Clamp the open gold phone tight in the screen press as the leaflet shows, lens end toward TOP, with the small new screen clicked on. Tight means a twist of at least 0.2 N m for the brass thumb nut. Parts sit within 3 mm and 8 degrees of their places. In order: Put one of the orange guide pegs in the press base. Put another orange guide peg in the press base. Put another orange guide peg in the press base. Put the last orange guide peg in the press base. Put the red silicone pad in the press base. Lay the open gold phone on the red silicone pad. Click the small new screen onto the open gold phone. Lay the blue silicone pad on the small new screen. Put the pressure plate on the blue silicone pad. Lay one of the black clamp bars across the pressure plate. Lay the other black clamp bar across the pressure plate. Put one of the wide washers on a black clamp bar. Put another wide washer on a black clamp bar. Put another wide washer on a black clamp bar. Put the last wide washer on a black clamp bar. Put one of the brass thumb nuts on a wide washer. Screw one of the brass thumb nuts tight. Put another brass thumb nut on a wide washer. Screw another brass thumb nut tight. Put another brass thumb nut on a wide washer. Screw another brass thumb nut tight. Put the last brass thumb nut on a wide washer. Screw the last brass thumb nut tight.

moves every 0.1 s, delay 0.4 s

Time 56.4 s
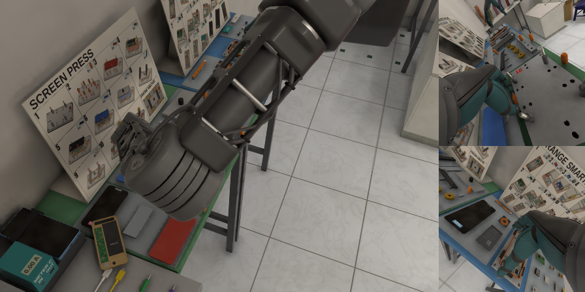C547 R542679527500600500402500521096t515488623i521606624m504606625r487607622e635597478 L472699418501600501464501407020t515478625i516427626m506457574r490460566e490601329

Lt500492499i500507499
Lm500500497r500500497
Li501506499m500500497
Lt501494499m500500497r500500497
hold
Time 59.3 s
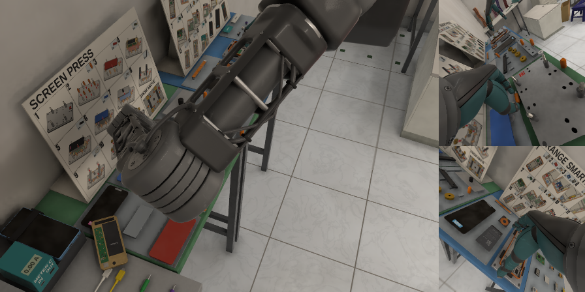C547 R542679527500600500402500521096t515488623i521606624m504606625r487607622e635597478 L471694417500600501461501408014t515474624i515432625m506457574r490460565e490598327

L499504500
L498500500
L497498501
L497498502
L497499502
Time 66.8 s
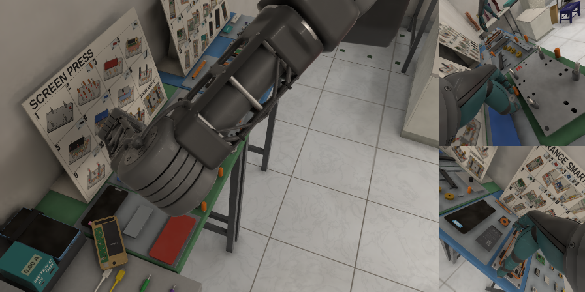C547 R542679527500600500402500521096t515488623i521606624m504606625r487607622e635597478 L468697416500600499454499411015t515474624i515432626m506457574r490460565e488600330

L500490500t500509500i500491500
L501489501
L504492504500499500500
L506496508501498499500
L508498510501497499500
L509500510501496499500
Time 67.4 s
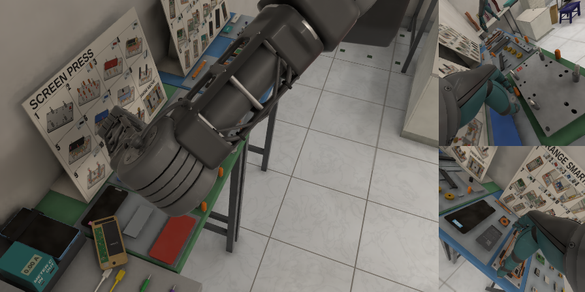C547 R542679527500600500402500521096t515488623i521606624m504606625r487607622e635597478 L468695416499600499454499411020t515478624i515429626m506457574r490460565e488599330

L509501509501497500500
L506504505501498500500
L503506502
L500506500
hold
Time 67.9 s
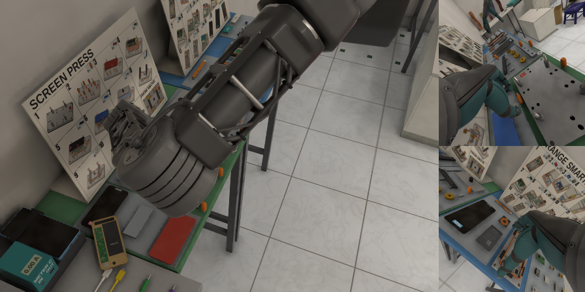C547 R542679527500600500402500521096t515488623i521606624m504606625r487607622e635597478 L471693420500600500457500409028t515483624i515424626m506457574r490460565e488599329

L499501500
hold
hold
hold
hold
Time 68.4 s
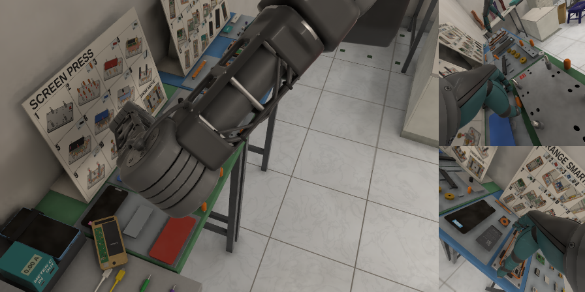C547 R542679527500600500402500521096t515488623i521606624m504606625r487607622e635597478 L473695421500600501459501409028t515483624i515424626m506457574r490460565e488600330

L500503500500499500500
L500506500500498500500
L500507500500497500500
L500507500t500499500i500501500
L500507500e499501503
L500506500e498501503
L500504500e499501502
Le500501501
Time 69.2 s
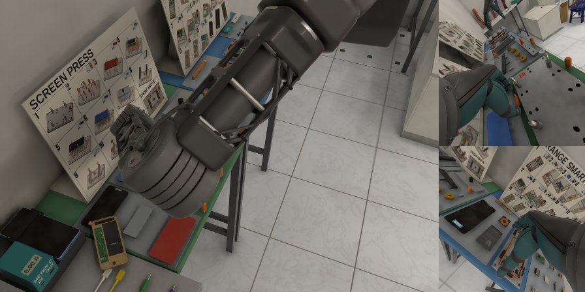C547 R542679527500600500402500521096t515488623i521606624m504606625r487607622e635597478 L473697421501600501461501408028t515483624i515424626m506457574r490460565e489601331

hold
hold
hold
Lt500499500
hold
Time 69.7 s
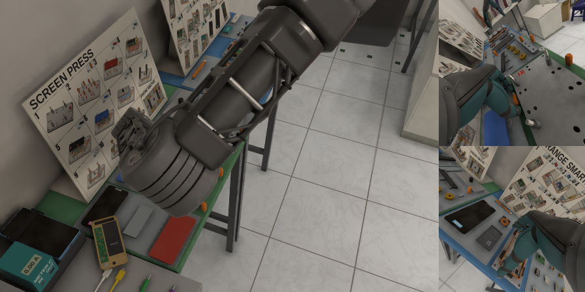C547 R542679527500600500402500521096t515488623i521606624m504606625r487607622e635597478 L473699421500600501462501408026t515482624i515424626m506457574r490460565e488601331

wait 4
L500502500502499499500
Lt500495500i500507499
L501502500t500495500
hold
L502502501501501499500t500495500i500504500
hold
Lt500495500
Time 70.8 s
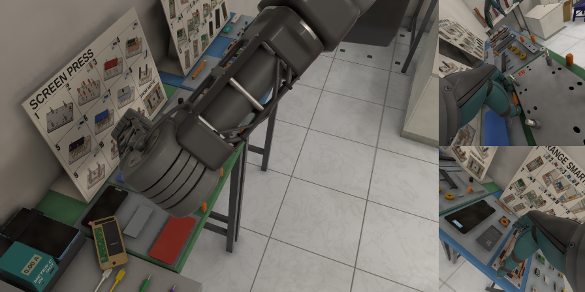C547 R542679527500600500402500521096t515488623i521606624m504606625r487607622e635597478 L473699421501600502463502407025t515481624i515425626m506457574r490460565e489602331

Lt500497500i499500500
Lt500494499i500504499m500500499
Lt500493499i501506499m500500497r500500497
hold
Lt501494499m500500497
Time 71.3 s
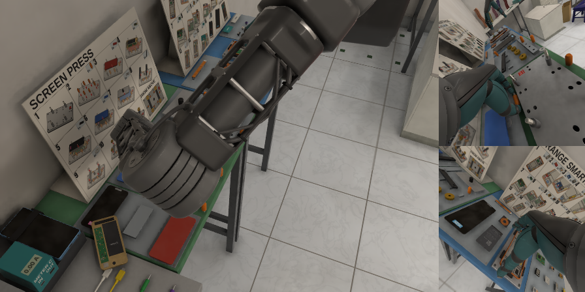C547 R542679527500600500402500521096t515488623i521606624m504606625r487607622e635597478 L472699421501600502462502407020t515479625i515432625m506457574r490460565e489602331

Lt500495499i500503499m500500497r500500497
Lm500500497
Lm500500497r500499497
L501500501
L501498501m500499498
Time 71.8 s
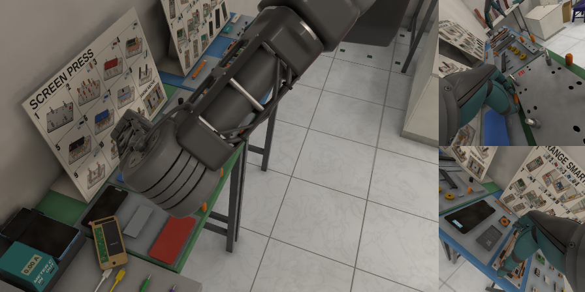C547 R542679527500600500402500521096t515488623i521606624m504606625r487607622e635597478 L472699421501600502462503407013t515475624i516437625m506457571r490459563e489602331

L501497501i500502500
L501496500t501498500m500499500
Lt501498500m500500501r500500501
L500498500
Li500498500m500501502
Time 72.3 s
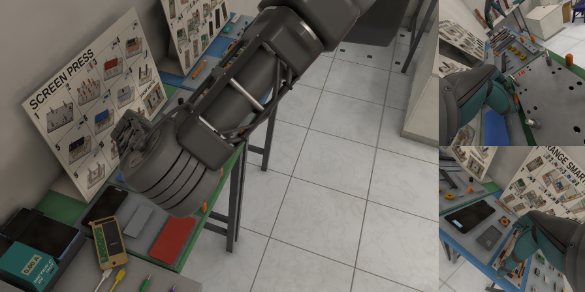C547 R542679527500600500402500521096t515488623i521606624m504606625r487607622e635597478 L473699421501600503462503407012t515474624i515437624m507456567r490459559e489602331

Li500497500r500500501
Lt500503501i500495501m500500504r500501505
Li499496501
Lr500501505
Lm499500502
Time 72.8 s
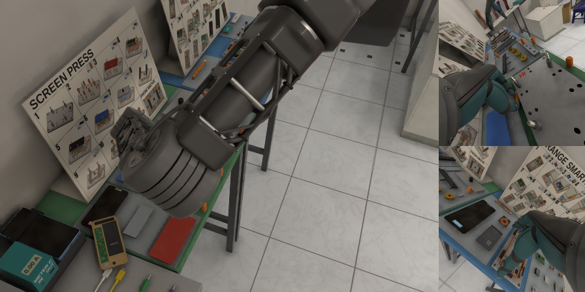C547 R542679527500600500402500521096t515488623i521606624m504606625r487607622e635597478 L473697422501600503462503407009t515471624i516438624m507456567r490458560e489601331

Lm499500502
hold
L500500499501500500500m500500502
L500499497507500497500m500500502
L499497495513500495500
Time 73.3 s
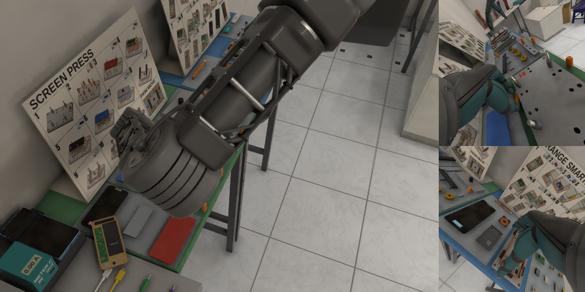C547 R542679527500600500402500521096t515488623i521606624m504606625r487607622e635597478 L473697421501600503462503407014t515474625i515433625m506456572r490460566e489601331

L499498494514500494500
L499500497511500496500
L500503501507500498500
L501505504
L503504507
L505502511
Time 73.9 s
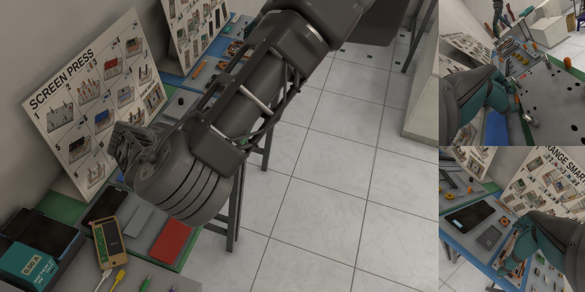C547 R542679527500600500402500521096t515488623i521606624m504606625r487607622e635597478 L473696420507598517463518409014t515474625i515433625m506457574r490460566e493603328

L506500513
L505500513
L505500513e494501506
L506500512
L505499512
